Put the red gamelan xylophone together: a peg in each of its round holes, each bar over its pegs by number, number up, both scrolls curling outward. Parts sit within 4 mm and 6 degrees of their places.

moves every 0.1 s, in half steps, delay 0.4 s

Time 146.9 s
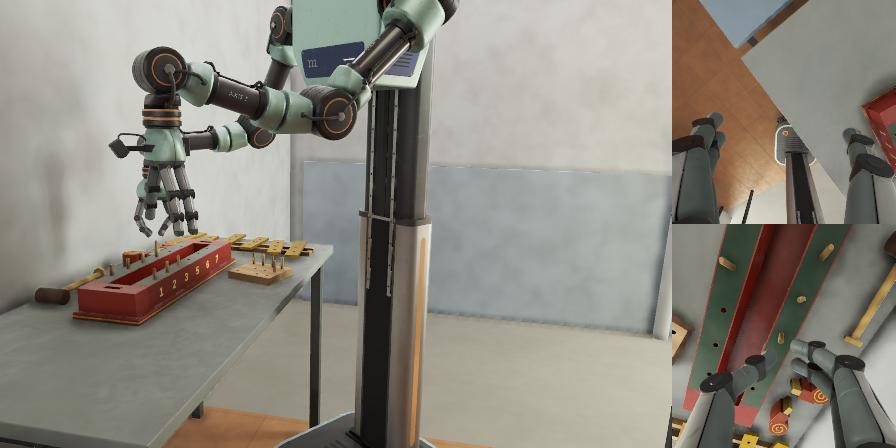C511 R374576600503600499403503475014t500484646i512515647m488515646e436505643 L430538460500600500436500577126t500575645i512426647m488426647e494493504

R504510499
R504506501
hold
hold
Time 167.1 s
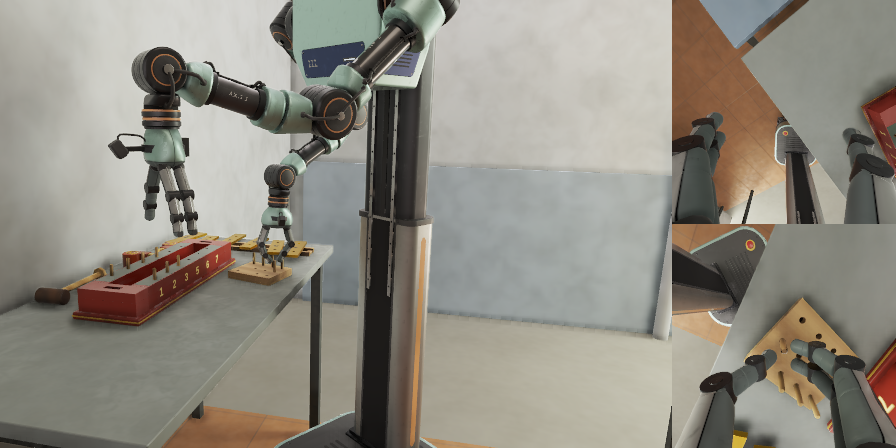C511 R457597612494600492406492467014t500483646i512515647m488515646e510493659 L429538459500600500436500577126t500575645i512426647m488426647e494493504

hold
R502500501
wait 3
Rt500505500i500495500m500496500
hold
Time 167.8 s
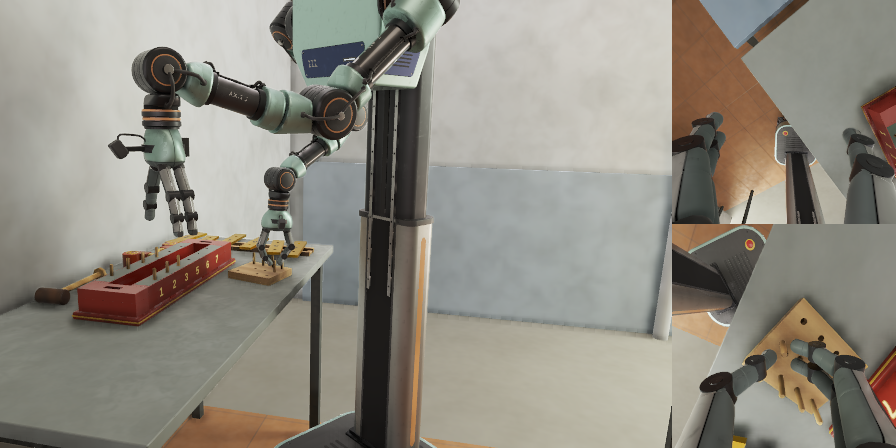C511 R457598612494600492406492467014t500483646i512515647m488515646e510493659 L429538459500600500436500577126t500575645i512426647m488426647e494493504

Rt500505500i500495500m500495500
Rt500505500i500494500m500495500
Rt500505500i500495500m500495500
Rt500501500i500499500m500495500
Rt500502499i500497499m500499500
Rt500505497i500494497m500498498
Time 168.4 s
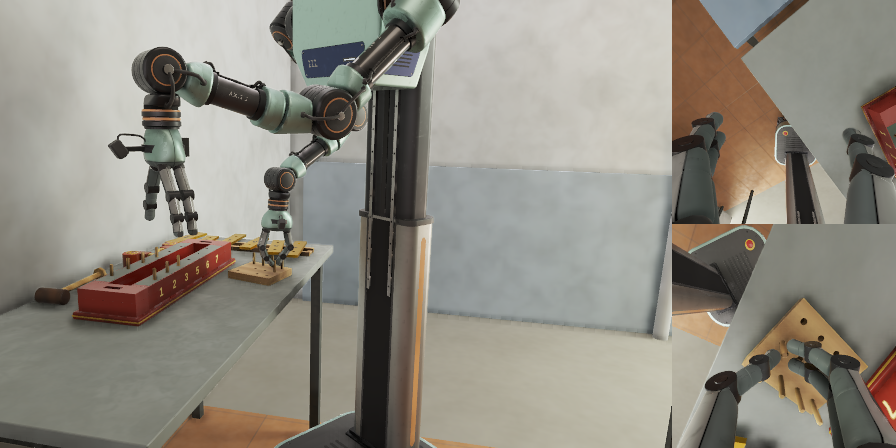C511 R457598612494600492406492467004t500489646i512510647m488510646e510493659 L429538459500600500436500577126t500575645i512426647m488426647e494493504

Rt500509496i500492497m500497498
Ri500492496m500497498
hold
Ri500491496m500498499
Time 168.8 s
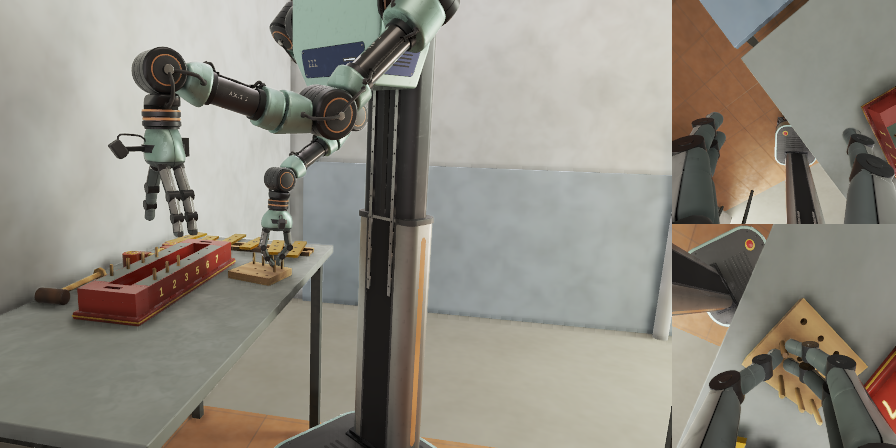C511 R457598612494600492406492467000t500490646i512509647m488506646e510493659 L429538459500600500436500577126t500575645i512426647m488426647e494493504

hold
hold
Rt500510495i500487495m500496498
R502496501t500514493i500484493m500493497
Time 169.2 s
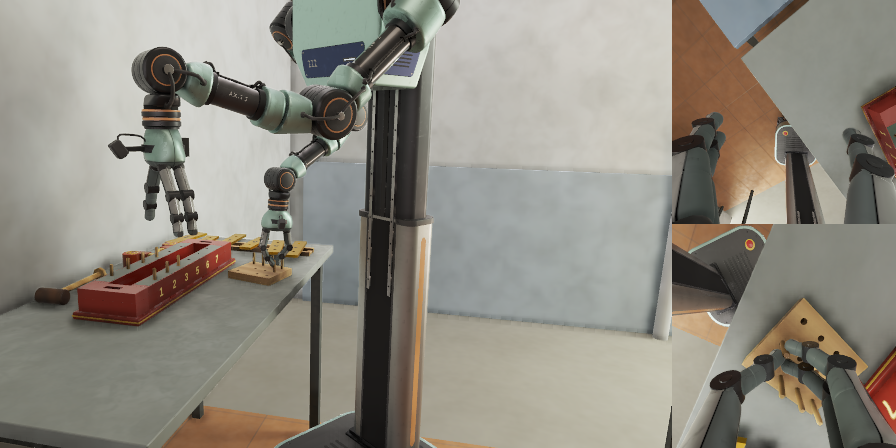C511 R457598612494600492406492467000t500493645i512509647m488503644e509493659 L429538459500600500436500577126t500575645i512426647m488426647e494493504

R502482501m500493497
R502466501t500514493
R502450501i500484493
R500438500
R492426498t500511495i500485494m500496499
